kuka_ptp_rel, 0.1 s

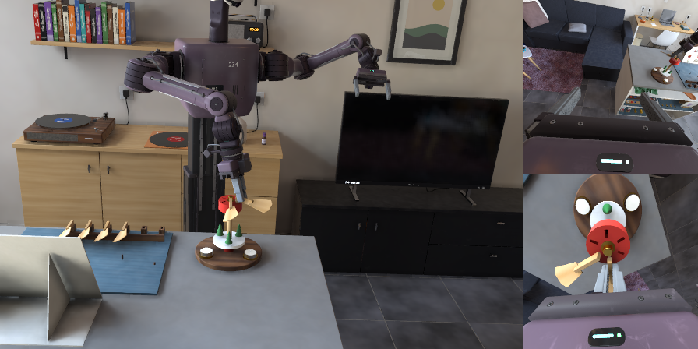R joints 97 24 -104 74 -64 6 100, 621 -77 207, 21 20 -96, -68 74 0, 7. L joints 104 139 -72 109 -75 41 -122, 274 552 420, 79 -30 -53, -32 -95 5, 110. Torso joints 894. Base. Camera 2029 -567 855, -87 34 -36, 34 94 5

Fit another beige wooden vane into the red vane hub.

R: PTP_REL {A1 0.84, A2 -0.23, A3 -0.88, A4 0.38, A5 -0.06, A6 -0.48, A7 4.68}
R: GRIP(0.0)
L: PTP_REL {A1 -0.11, A2 -0.13, A3 0.30, A4 -0.09, A5 -0.13, A6 0.09, A7 0.11}
SET_torso({t1 -1.7})
